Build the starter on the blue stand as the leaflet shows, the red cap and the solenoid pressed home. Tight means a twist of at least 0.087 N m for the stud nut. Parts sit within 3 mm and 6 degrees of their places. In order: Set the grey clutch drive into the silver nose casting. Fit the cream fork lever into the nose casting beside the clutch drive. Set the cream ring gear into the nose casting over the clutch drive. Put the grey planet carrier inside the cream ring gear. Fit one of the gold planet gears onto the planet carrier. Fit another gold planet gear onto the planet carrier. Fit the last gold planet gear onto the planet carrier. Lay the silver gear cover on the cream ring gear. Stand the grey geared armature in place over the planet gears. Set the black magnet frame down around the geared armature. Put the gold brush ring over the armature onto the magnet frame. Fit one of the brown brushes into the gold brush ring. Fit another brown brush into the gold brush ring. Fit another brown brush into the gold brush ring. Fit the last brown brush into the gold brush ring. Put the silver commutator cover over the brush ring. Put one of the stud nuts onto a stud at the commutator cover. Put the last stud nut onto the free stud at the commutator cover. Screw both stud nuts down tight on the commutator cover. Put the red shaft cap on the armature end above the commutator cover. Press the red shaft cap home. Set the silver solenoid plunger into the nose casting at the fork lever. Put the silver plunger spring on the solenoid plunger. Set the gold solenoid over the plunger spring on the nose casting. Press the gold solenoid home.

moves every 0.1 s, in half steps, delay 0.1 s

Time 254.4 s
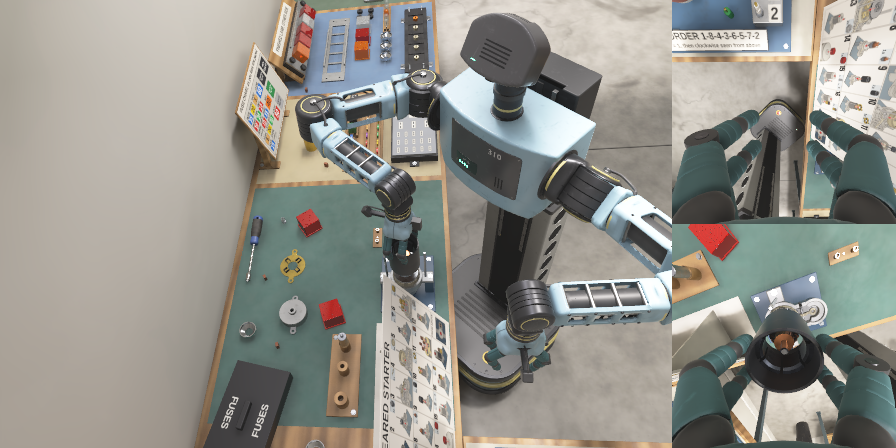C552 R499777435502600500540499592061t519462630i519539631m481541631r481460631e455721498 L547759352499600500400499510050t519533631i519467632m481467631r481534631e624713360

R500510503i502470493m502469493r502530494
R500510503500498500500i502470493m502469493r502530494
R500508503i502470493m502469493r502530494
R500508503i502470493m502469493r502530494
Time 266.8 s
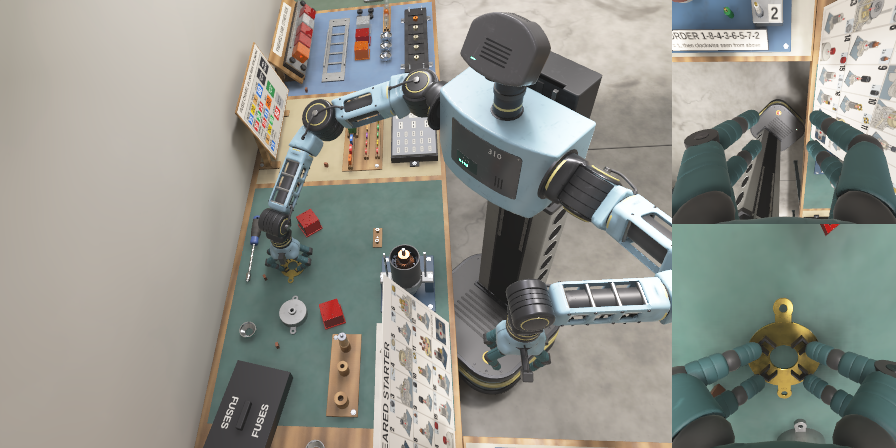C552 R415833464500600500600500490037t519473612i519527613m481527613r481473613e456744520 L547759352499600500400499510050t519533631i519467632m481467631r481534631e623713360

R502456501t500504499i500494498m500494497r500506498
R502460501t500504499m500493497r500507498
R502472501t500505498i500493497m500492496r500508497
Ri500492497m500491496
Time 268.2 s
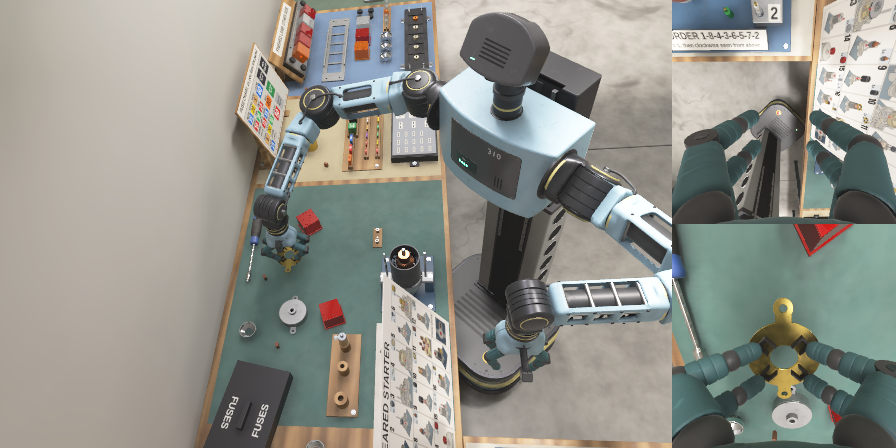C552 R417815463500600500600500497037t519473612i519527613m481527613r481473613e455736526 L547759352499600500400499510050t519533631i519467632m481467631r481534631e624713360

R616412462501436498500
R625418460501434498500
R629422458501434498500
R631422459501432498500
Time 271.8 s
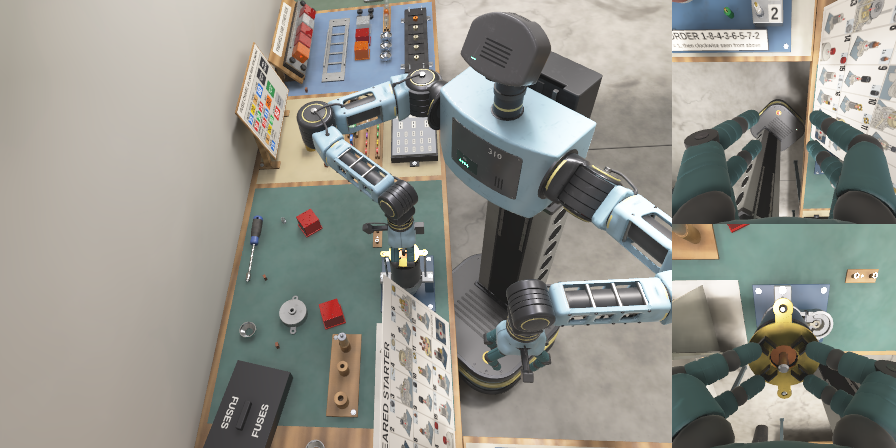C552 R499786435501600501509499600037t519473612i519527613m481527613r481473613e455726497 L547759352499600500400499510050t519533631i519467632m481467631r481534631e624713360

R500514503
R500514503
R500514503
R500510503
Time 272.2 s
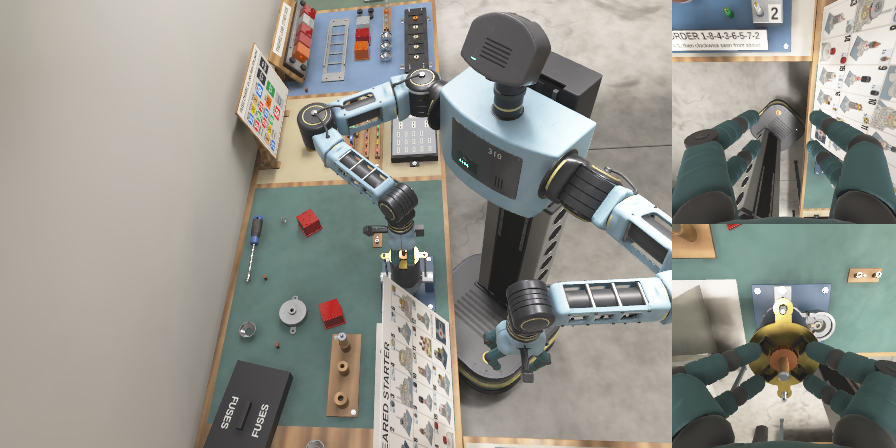C552 R499788435501600501509499600037t519473612i519527613m481527613r481473613e455727497 L547759352499600500400499510050t519533631i519467632m481467631r481534631e623713360

R500506503
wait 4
Rt500504498i500493497m500492496r500507497
Rt500500501i500500501m500499500r500499500
Rt500498502i500504503m500504503r500497503
hold
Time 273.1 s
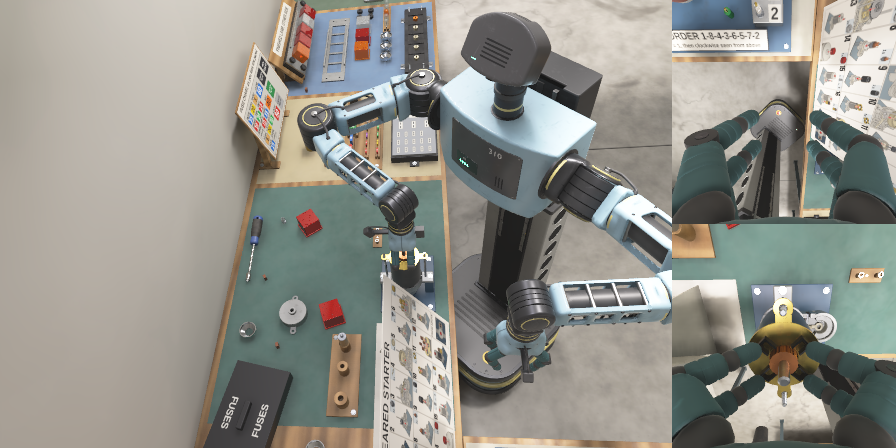C552 R499789435501600501509499600037t519473612i519527613m481527613r481473613e455728497 L547759352499600500400499510050t519533631i519467632m481467631r481534631e623713360

Rm500502502r500498502
hold
R500494503
R500478503i500501501e499484502 Le497498500
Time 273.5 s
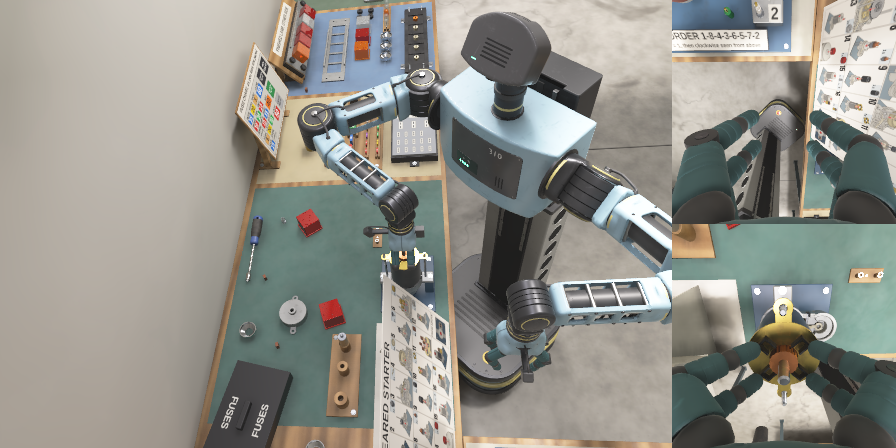C552 R499789435501600501509499600042t519472614i519530615m481529615r481471615e455727497 L547759352499600500400499510050t519533631i519467632m481467631r481534631e623713360

R500454503t500499501i500501501
R500424503t500498501i500500499m500500499r500499500
R500404503m500501500
R500394503i500500499r500498500
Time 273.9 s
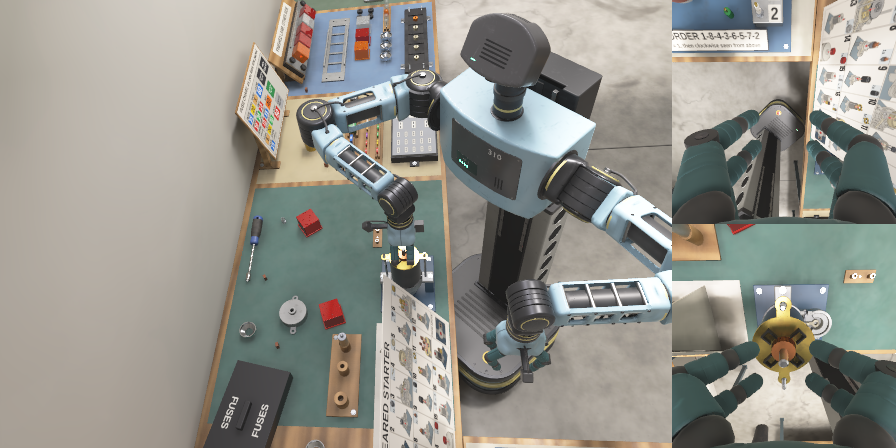C552 R499782435501600501509499600044t519470615i519531616m481529615r481471615e455724497 L547759352499600500400499510050t519533631i519467632m481467631r481534631e623713360

R500402503t500499500m500502500
R500418503i500501500
R500442503
R500466503
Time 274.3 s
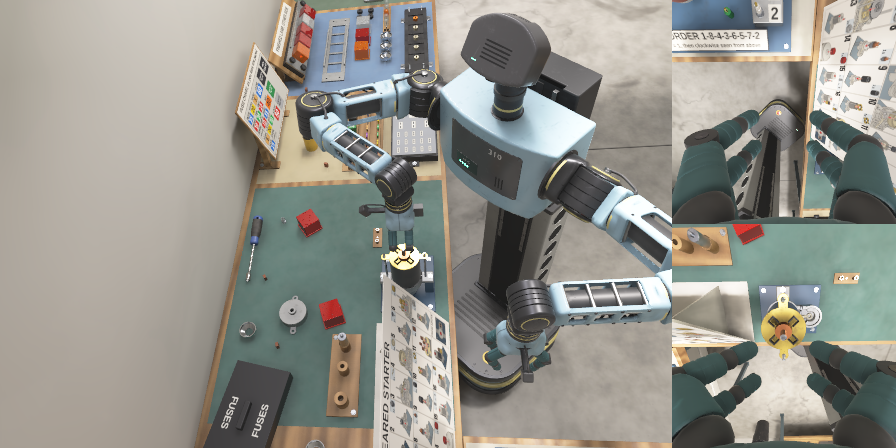C552 R499767435501600501509499600045t519469615i519531615m481531615r481469615e455717497 L547759352499600500400499510050t519533631i519467632m481467631r481534631e623713360

hold
hold
hold
hold
B503501500
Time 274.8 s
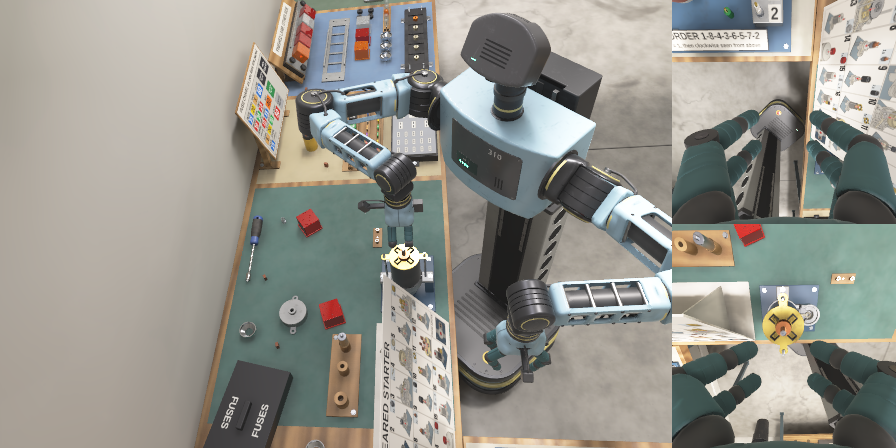C552 R499764435501600501509499600046t519469615i519531615m481531615r481469615e456716497 L547759352499600500400499510050t519533631i519467632m481467631r481534631e623713360

B512505500
B524510501
B536515502
L496506492501500498500 B544519503
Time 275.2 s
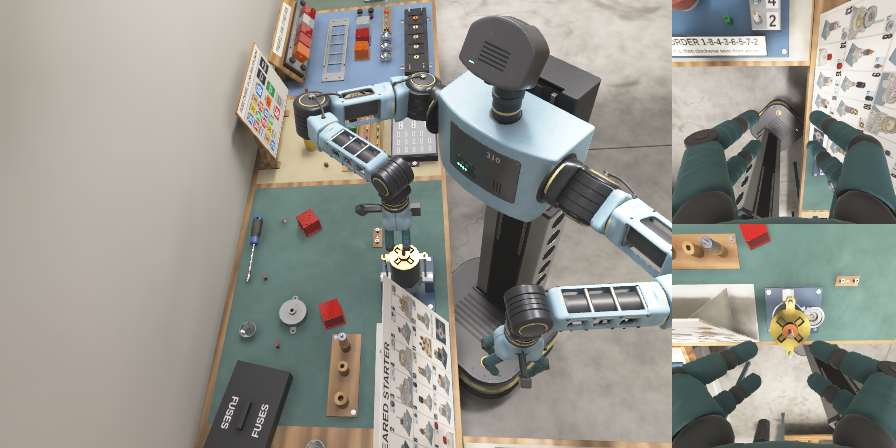C552 R497763430501600501509499600046t519469615i519531615m481531615r481469615e453716493 L545759347499600499400499510050t519533631i519467632m481467631r481534631e621713356

L497504495 B550521503
B550521502
B547519502
B540517502
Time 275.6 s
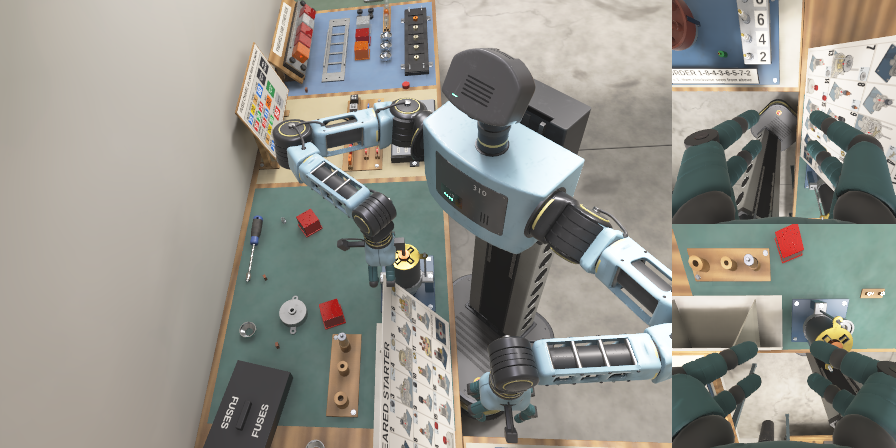C552 R486764408501600502508498600046t519469615i519531615m481531615r481469615e443716473 L535760326500600500400500509050t519533631i519467632m481467631r481534631e612713337

B530513502
B517507501
hold
hold
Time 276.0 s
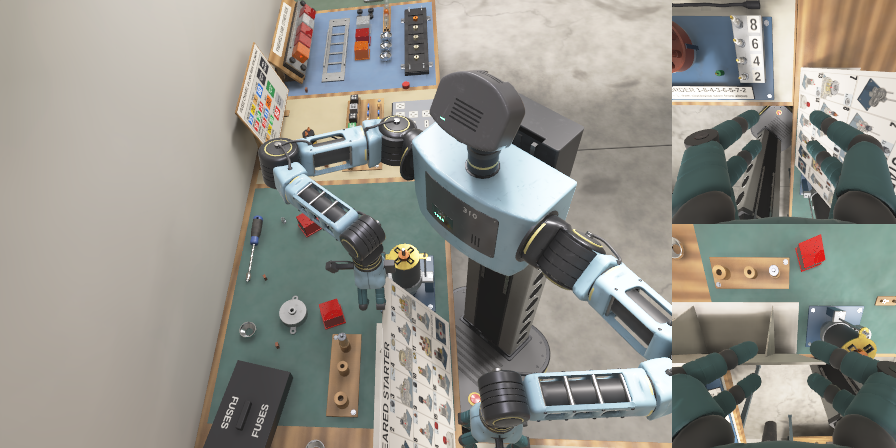C552 R481764398501600502508498600046t519469615i519531615m481531615r481469615e437716460 L530760315500600501400500508050t519533631i519467632m481467631r481534631e606713325

hold
hold
hold
hold
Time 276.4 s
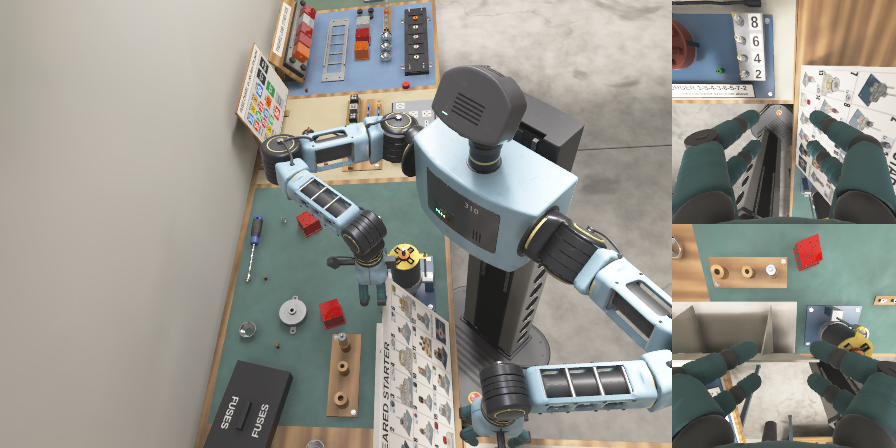C552 R481764399501600501508499600046t519469615i519531615m481531615r481469615e437716461 L530759317500600500400500508050t519533631i519467632m481467631r481534631e606713325

hold
hold
hold
Rt500496504i500504504m500504504r500496504
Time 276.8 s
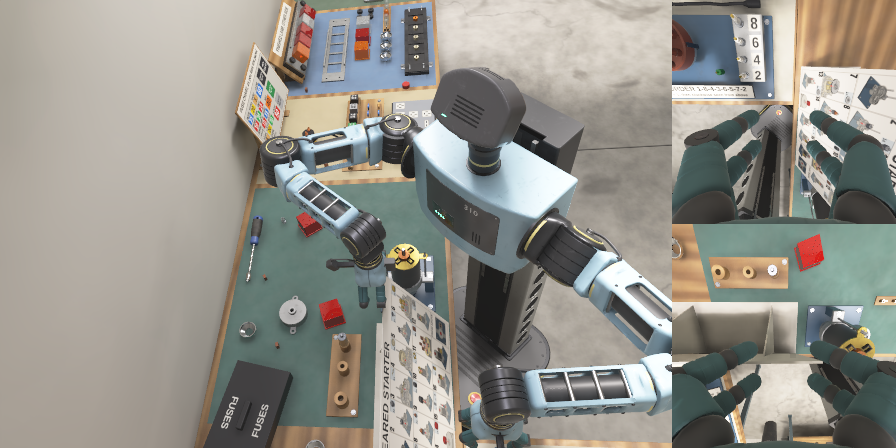C552 R481764399501600501508499600046t519469615i519531615m481531615r481469615e437716460 L530759316500600500400500508050t519533631i519467632m481467631r481534631e606713325

Rt500485512i500515512m500514512r500485512
Rt500473516i500527516m500526516r500473516
Rt500471512i500526513m500526513r500473513
Ri500522506m500523506r500477506
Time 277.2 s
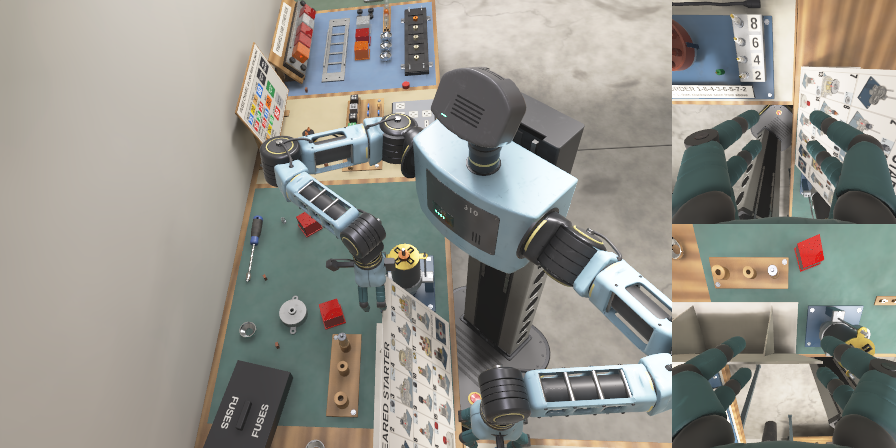C552 R481764399501600501508499600084t519449629i519549628m481548628r481451628e437716460 L530760316500600500400500508050t519533631i519467632m481467631r481534631e606713325

Rt500490500m500513501
hold
hold
R486480501500488500500t500504500i500496500m500496500r500505500
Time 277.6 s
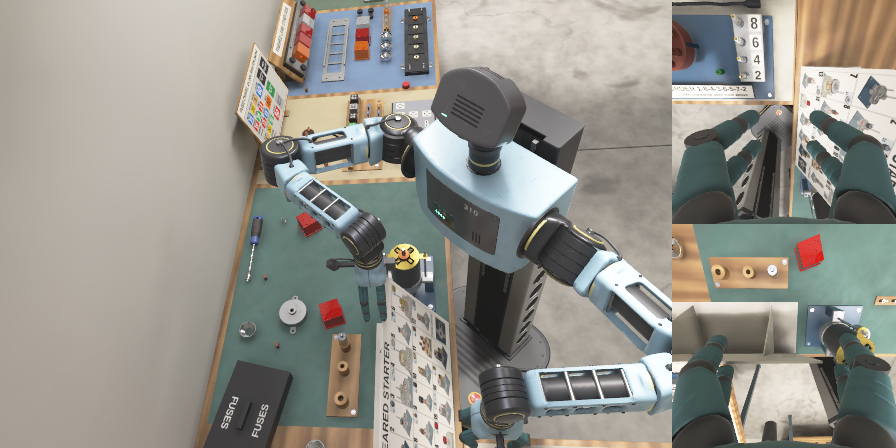C552 R481764399501600501508499600112t519434631i519565631m481566631r481434631e437716460 L530759316500600500400500508050t519533631i519467632m481467631r481534631e606713325

R467464502500472500500t500512500i500488500m500488500r500512500
R435464500500454500500t500512500
R406482500500440500500t500511499i500490499m500489499r500510499
R386518499499430502500t500511500i500490499m500490499r500510499
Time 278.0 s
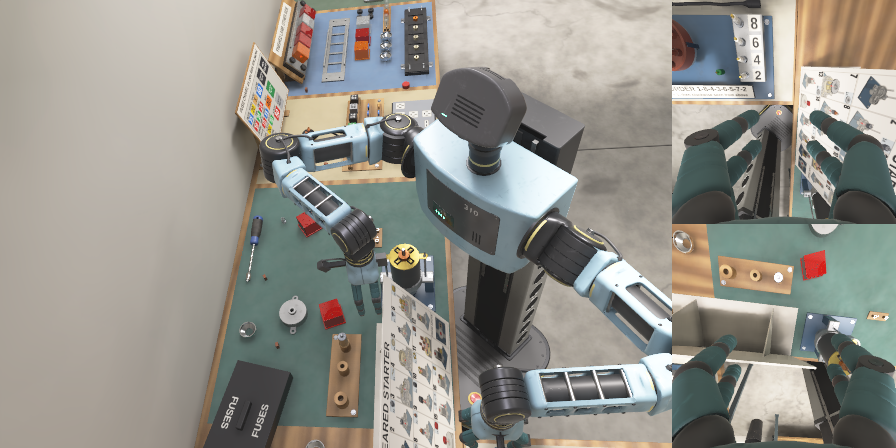C552 R475759398501600501492499600094t519445631i519555632m481556632r481444632e436715462 L530759316500600500400500508050t519533631i519467632m481467631r481534631e606713325

R379548498499424502500t500512500i500490500m500489500r500511500
R379574498499422502500t500513500i500489500m500488500r500511500
R383586499499422502500t500512500i500488500m500488500r500512500
R386594499499422502500t500512500i500489500m500488500r500511500
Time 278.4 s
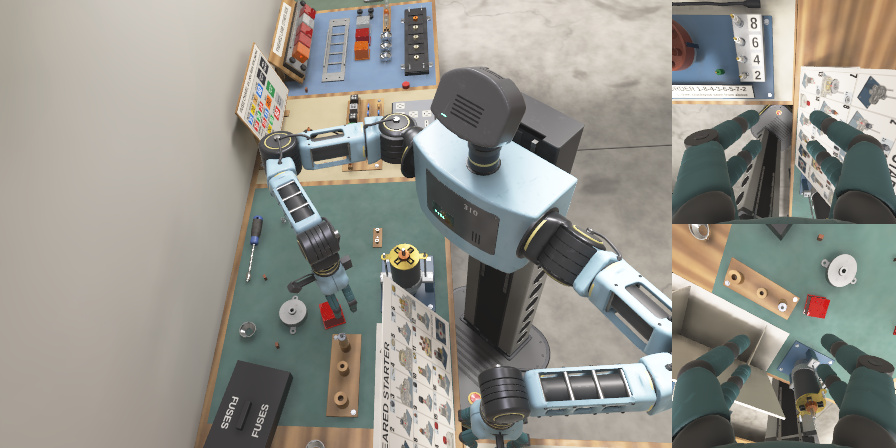C552 R457767398501600502453499588068t519460631i519544631m481543631r481456631e434720469 L530759316500600500400500508050t519533631i519467632m481467631r481534631e606713325

R389596499499420502500t500512500i500489500m500488500r500511500
R389596499497420503500t500512500i500488500m500488500r500512500
R389596499497420503500t500512500i500488500m500488500r500512500
R389596499497420503500t500505500i500488500m500488500r500512500
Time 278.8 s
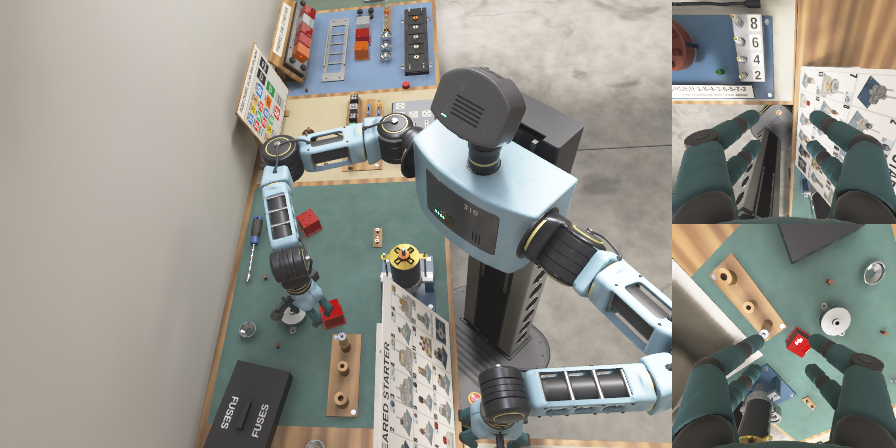C552 R439781397501600501421500561041t519474631i519531631m481530631r481469631e434727472 L530759316500600500400500508050t519533631i519467632m481467631r481534631e606713325

R389596499499420502500t500505500i500494500m500495500r500511500
R389598499499420502500i500494500m500495500r500506500
R393598497497422500500t500504499i500493498m500494498r500506498
R405598499496426502500t500514495i500478492m500478492r500520492
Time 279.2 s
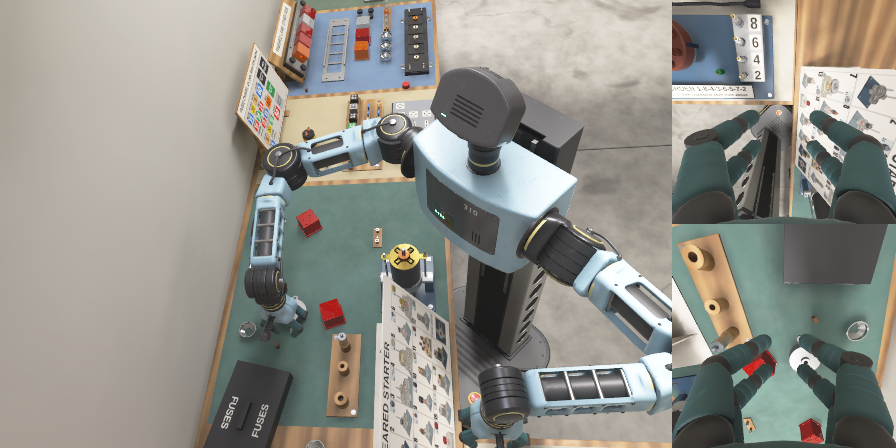C552 R421796396501600501402501522026t519480631i519522631m481522631r481479631e434732471 L530759316500600500400500508050t519533631i519467632m481467631r481534631e606713325

R422594500497432503500t500505499i500493498m500493498r500508498
R445584501497448503500t500497501i500503501m500503501r500497501
R466566500499466502500m500510504
R482544500499482502500
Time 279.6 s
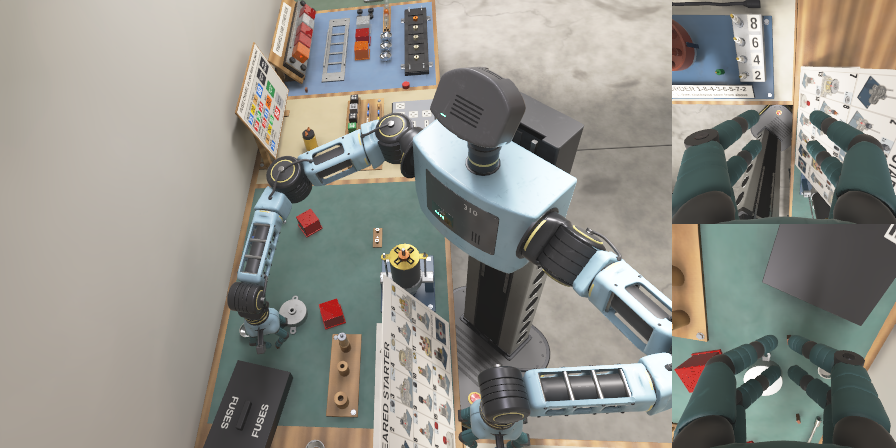C552 R409811396501600501401501487013t519484630i519514629m481514629r481487629e436738466 L530759316500600500400500508050t519533631i519467632m481467631r481534631e606713325

hold
R499508502
hold
hold
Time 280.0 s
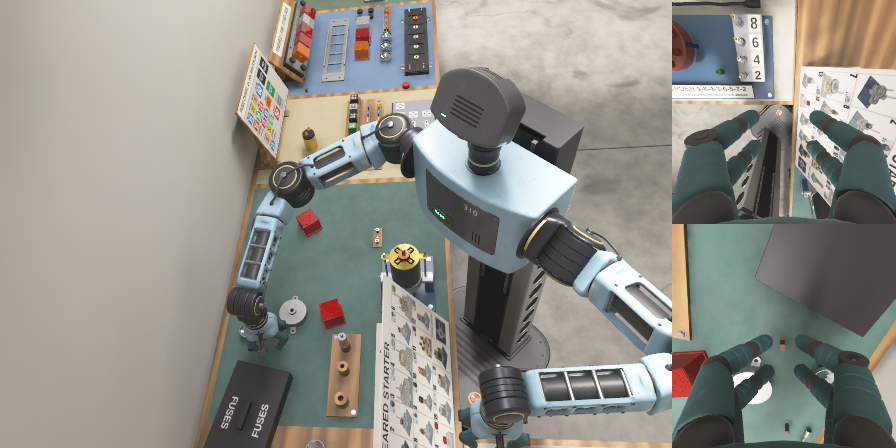C552 R407815396501600500402501482022t519481631i519519631m481519631r481481631e437741464 L530759316500600500400500508050t519533631i519467632m481467631r481534631e606713325

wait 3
R502502501499498502500
R503508503
R504512501499496502500
R506514502500496500500
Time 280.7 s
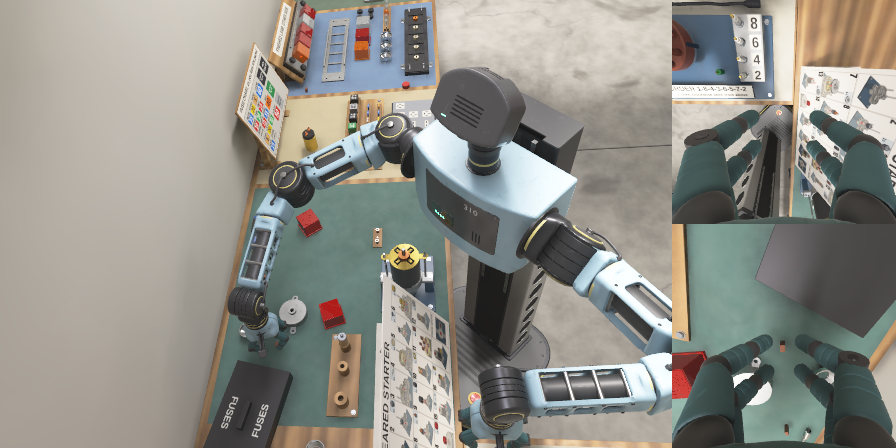C552 R408816396500600500402500481022t519481631i519519631m481519631r481481631e437741464 L530759316500600500400500508050t519533631i519467632m481467631r481534631e606713325

R506514502500494500500
R503514503
R503514503
R502514501
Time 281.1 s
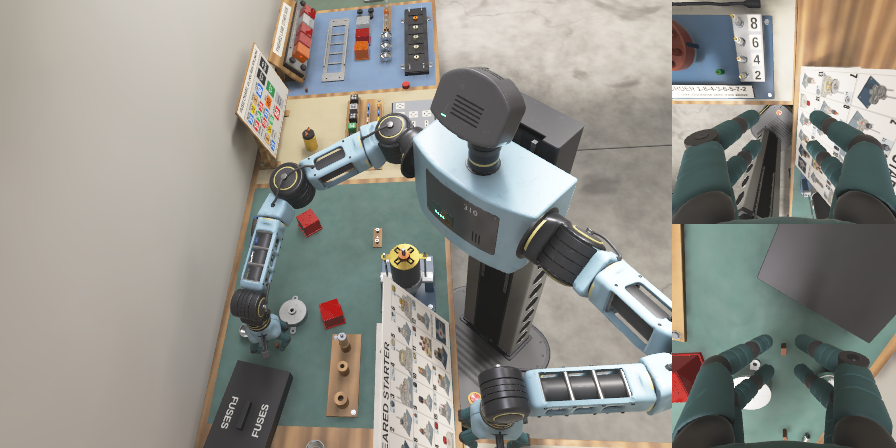C552 R408818396500600500402500479022t519481631i519519631m481519631r481481631e437742464 L530759316500600500400500508050t519533631i519467632m481467631r481534631e606713325

R502514501500498500500
R502514501
R503514503
R503516503499498502500
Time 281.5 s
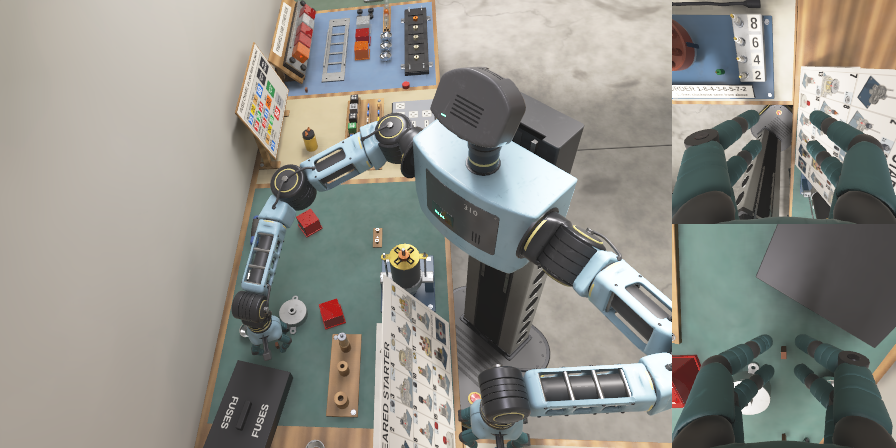C552 R408820396500600500403500478022t519481631i519519631m481519631r481481631e437743463 L530759316500600500400500508050t519533631i519467632m481467631r481534631e606713325

R503516503
R500516503
R500514503
R500514503
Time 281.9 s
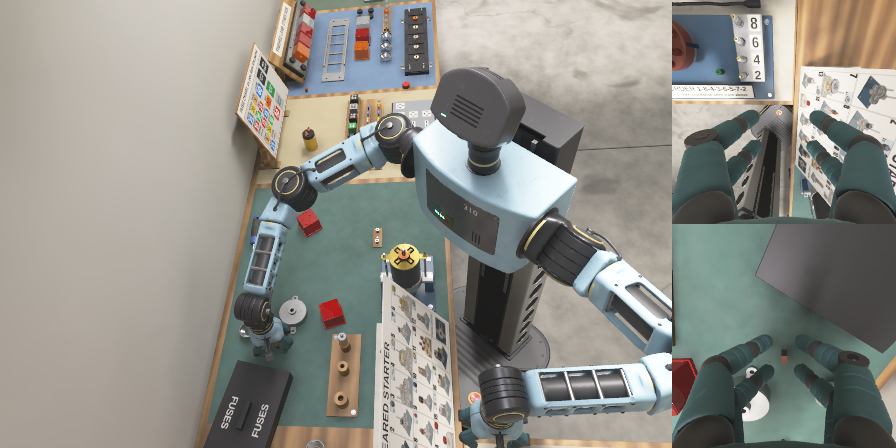C552 R408823396499600500403499477022t519481631i519519631m481519631r481481631e438744463 L530759316500600500400500508050t519533631i519467632m481467631r481534631e606713325

R502514501
R502514501
R500514503
R500514503
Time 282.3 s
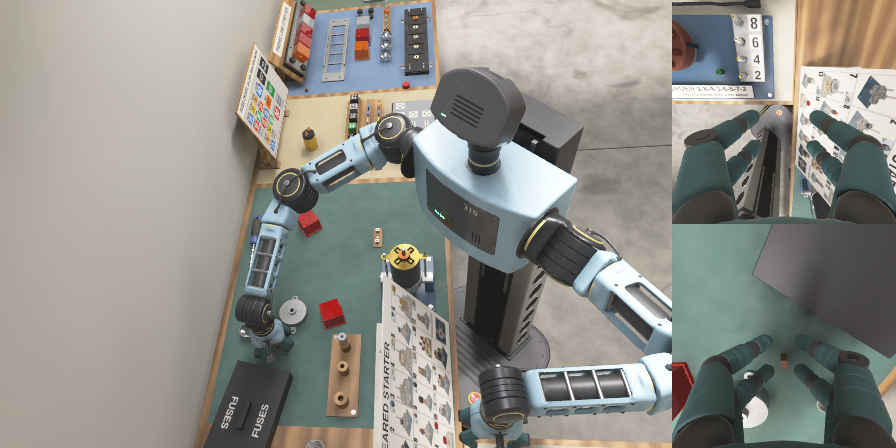C552 R408826396499600500403499477022t519481631i519519631m481519631r481481631e438745462 L530759316500600500400500508050t519533631i519467632m481467631r481534631e606713325

R500514503
R502514501
R502514501
R502512501
